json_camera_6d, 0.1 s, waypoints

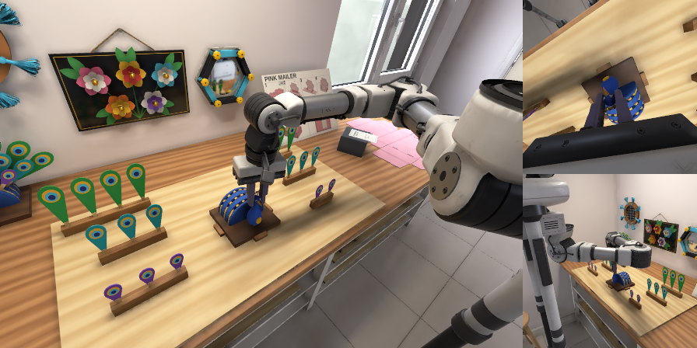R -12 62 597, -9 80 60, -92 16 -35, 19. Base. Camera 527, 8 -80 -59
{"arm": {"position": [-0.012, 0.062, 0.597], "rotation": [0.370, 0.581, -0.725, -0.925, 0.159, -0.345], "gripper": 0.019}, "base": [0.000, 0.000, 0.000]}

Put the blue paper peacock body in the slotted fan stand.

{"arm": {"position": [-0.014, 0.076, 0.608], "rotation": [0.363, 0.583, -0.727, -0.928, 0.155, -0.339], "gripper": 0.017}, "base": [0.000, 0.000, 0.000]}
